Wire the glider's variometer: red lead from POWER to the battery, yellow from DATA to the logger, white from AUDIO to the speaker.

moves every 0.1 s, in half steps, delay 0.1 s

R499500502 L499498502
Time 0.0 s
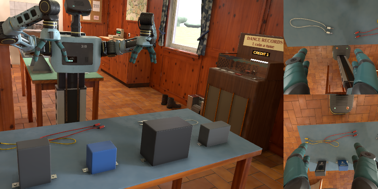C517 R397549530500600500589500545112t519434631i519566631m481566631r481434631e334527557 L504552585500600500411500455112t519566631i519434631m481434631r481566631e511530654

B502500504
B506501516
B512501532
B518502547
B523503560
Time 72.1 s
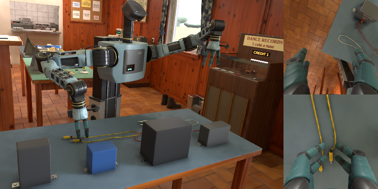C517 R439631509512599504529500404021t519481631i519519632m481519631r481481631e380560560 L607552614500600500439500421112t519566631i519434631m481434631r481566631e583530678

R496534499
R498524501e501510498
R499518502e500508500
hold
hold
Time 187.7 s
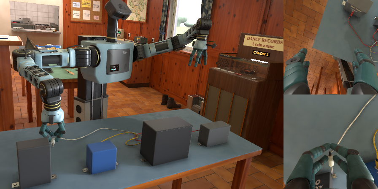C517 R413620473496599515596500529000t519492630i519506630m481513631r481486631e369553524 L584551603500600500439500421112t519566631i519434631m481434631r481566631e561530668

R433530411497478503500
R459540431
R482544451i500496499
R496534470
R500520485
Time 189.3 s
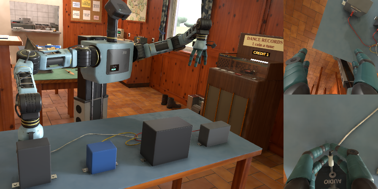C517 R404629454493599513591501542000t519492630i519505630m481513631r481486631e378553514 L584552603500600500439500421112t519566631i519434631m481434631r481566631e561530668

R505498494
R503498495
R505498494
R504498493m500495498
R504498493
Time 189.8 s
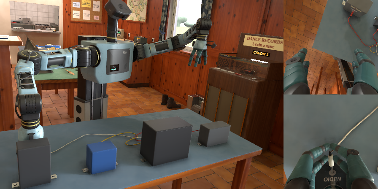C517 R405629453493599513591501542000t519492630i519505630m481513631r481486631e379553513 L584552603500600500439500421112t519566631i519434631m481434631r481566631e561530668

R505498494
hold
hold
hold
R502498499501504502500
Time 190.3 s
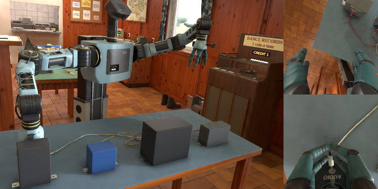C517 R405629452493599513591501542000t519492630i519505630m481513631r481486631e380553512 L584551603500600500439500421112t519566631i519434631m481434631r481566631e561530668

R502496499503506503500
hold
Ri500496499
hold
hold
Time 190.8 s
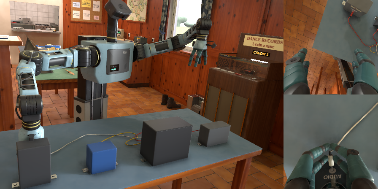C517 R406628452491598515592502540000t519492630i519505630m481513631r481486631e381553511 L584552603500600500439500421112t519566631i519434631m481434631r481566631e561530668

Rt500490501i500509501m500486494r500515494
hold
Rt500493501m500486494r500514494
hold
Ri500501500
hold
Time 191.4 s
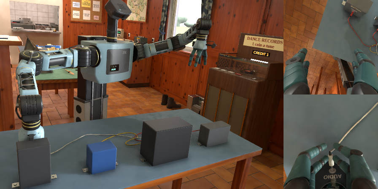C517 R406628452491598515592502539014t519483631i519514631m481512631r481487631e381553511 L584552603500600500439500421112t519566631i519434631m481434631r481566631e561530668

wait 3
R502500499
R503500497
R505500494
R506498492
R507498490
R507498490
hold
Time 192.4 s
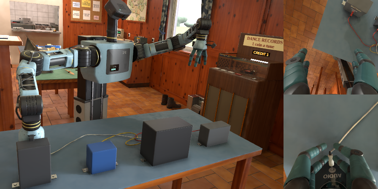C517 R406628450491598515592502540014t519483631i519514631m481512631r481487631e383553510 L584551603500600500439500421112t519566631i519434631m481434631r481566631e561530668

hold
R501498498
hold
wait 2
R500498500m500493497r500507497
R499498502m500501500r500501500
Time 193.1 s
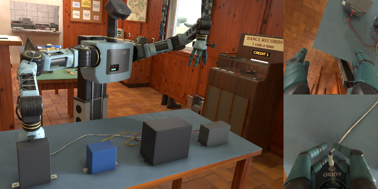C517 R407628450491598515592502540014t519483631i519514631m481512631r481487631e384553510 L584552603500600500439500421112t519566631i519434631m481434631r481566631e561530668

Rt500498500i500502500m500502500r500498500
Rt500499500i500503500m500502500r500498500
R495500506494496495500t500499500
R493502510490492493500
R490504515485490490500
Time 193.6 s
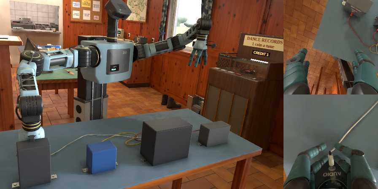C517 R406629450492599513591502540018t519482631i519516631m481515631r481485631e383553510 L585552603500600500439500421112t519566631i519434631m481434631r481566631e561530668

R489504518483488490500
R487502520482488489500
R487502520485488490500e460510543
R490500515487492491500e470510532
R495500510
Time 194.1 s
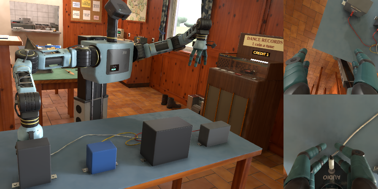C517 R404630453498600502588501547019t519482631i519517631m481515631r481485631e374553517 L584551603500600500439500421112t519566631i519434631m481434631r481566631e561530668

Ri500501500m500501500r500498500
Rt500501500m500502500
hold
Rm500502500
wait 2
R502498506
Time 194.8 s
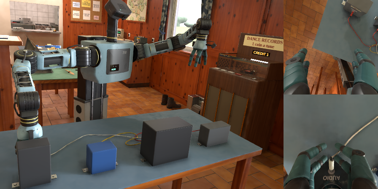C517 R404630453500600500588500548019t519483631i519518632m481517631r481483631e372554520 L584552603500600500439500421112t519566631i519434631m481434631r481566631e561530668

hold
hold
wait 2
Rt500506500i500494500m500495500r500505500
R499498504
Rt500506499i500494499m500495500
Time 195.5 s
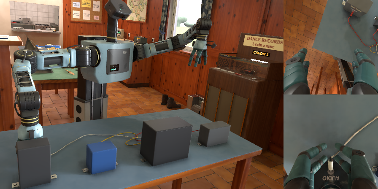C517 R404630454500600500588500548016t519484632i519517632m481517631r481484631e372554520 L584552603500600500439500421112t519566631i519434631m481434631r481566631e561530668

Rt500506500i500494500m500495500r500505500
Rt500505500i500494500m500494500r500505500
Rt500505500i500495500m500494500r500499500
Rt500506500i500494500m500493499r500499500
Rt500506500i500494500m500492499
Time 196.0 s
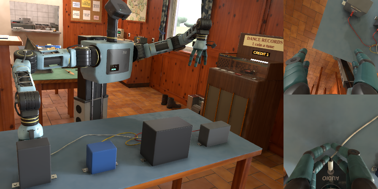C517 R404630454500600500588500548000t519493631i519508631m481513632r481488632e372554521 L584552603500600500439500421112t519566631i519434631m481434631r481566631e561530668

Rt500506499i500493499m500492498
Rm500494499
Rt500507497i500490496m500491496r500507498
Rt500510496i500485493m500486494r500512496
Rt500512494i500482491m500483492r500516494
Rm500483492
Ri500482491
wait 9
R501498502
R502496501502500501500
R506496498
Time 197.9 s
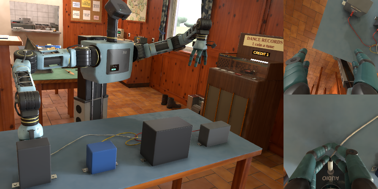C517 R404630454500600500588500548000t519497632i519507633m481509632r481489632e372554521 L584552603500600500439500421112t519566631i519434631m481434631r481566631e561530668

R507496494
R508498491
R509498489
R511498487
R510498485
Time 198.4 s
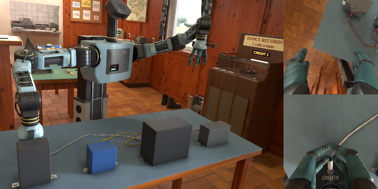C517 R405629453499600501588500548000t519497632i519507633m481508632r481489632e373553519 L584551603500600500439500421112t519566631i519434631m481434631r481566631e561530668

R511498482498500499500
R513498480
R514498477
R511500480
R511498487
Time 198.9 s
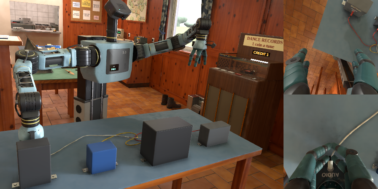C517 R406629451500600501588500548000t519497632i519507633m481508632r481489632e375553517 L584551604500600500439500421112t519566631i519434631m481434631r481566631e561530668

hold
R507498490
hold
hold
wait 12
R505498494
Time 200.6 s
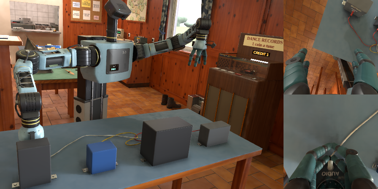C517 R406629450499600501588500548000t519497632i519507633m481508632r481489631e376553516 L584551604500600500439500421112t519566631i519434631m481434631r481566631e561530668

R502498501
R499498504
R498498509
R498498509
R496498509
hold
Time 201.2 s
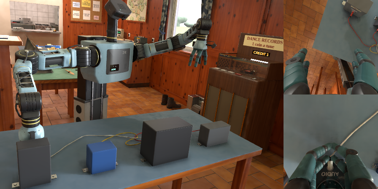C517 R406629451500600500588500548000t519497632i519507633m481507632r481489631e375553517 L585552603500600500439500421112t519566631i519434631m481434631r481566631e561530668

hold
hold
hold
hold
hold
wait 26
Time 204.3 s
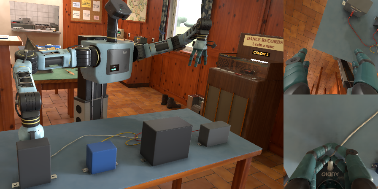C517 R406629451500600500588500548000t519497632i519507633m481507632r481489631e374553518 L585552603500600500439500421112t519566631i519434631m481434631r481566631e561530668

R499498504
R501498502t500503497i500490494m500493496r500507496
Rt500487499i500508498m500509499r500492499
R501498502t500477499i500522498m500522499r500481499
Rt500480500i500524499m500524499r500479500
R501494502t500484500m500519500r500485501
R499478504m500508500r500493500
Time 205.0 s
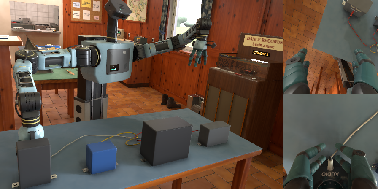C517 R406629451500600500588500548030t519477631i519523631m481524631r481475631e374553518 L584551603500600500439500421112t519566631i519434631m481434631r481566631e561530668

R496456509m500502500r500498500
R491428519
R487404527
R480386539
R473376550e465502545
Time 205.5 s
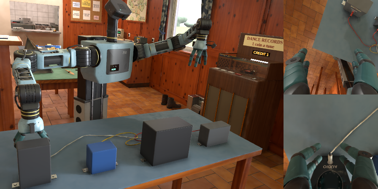C517 R405620453500600500588500548046t519469631i519531631m481531631r481469631e371553521 L584552603500600500439500421112t519566631i519434631m481434631r481566631e561530668

R466374564e463504552
R462378571e464506556
R462392571e469498551
R466408564e473482545
R473430551e479474535
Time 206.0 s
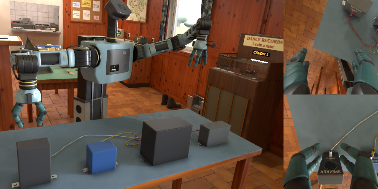C517 R399597464500600499588500548046t519469631i519531631m481531631r481469631e364553531 L584551603500600500439500421112t519566631i519434631m481434631r481566631e561530668

R480446539e487468529 Le500494500
R488468524e494474514
hold
hold
hold
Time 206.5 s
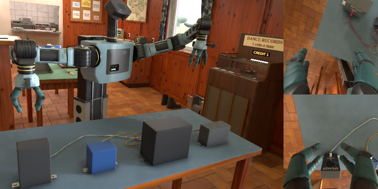C517 R396587471500600500588500548046t519469631i519531631m481531631r481469631e361548537 L584552603500600500439500421112t519566631i519434631m481434631r481566631e561530668

hold
R499498504
hold
hold
hold
hold
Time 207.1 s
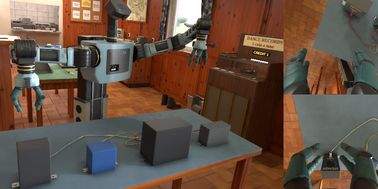C517 R395587471500600500588500548046t519469631i519531631m481531631r481469631e361548537 L584552603500600500439500421112t519566631i519434631m481434631r481566631e561530668

hold
hold
hold
hold
hold
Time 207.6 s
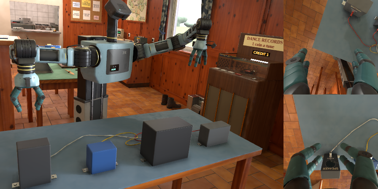C517 R395587471500600500588500548046t519469631i519531631m481531631r481469631e361548537 L584552603500600500439500421112t519566631i519434631m481434631r481566631e561530668

done
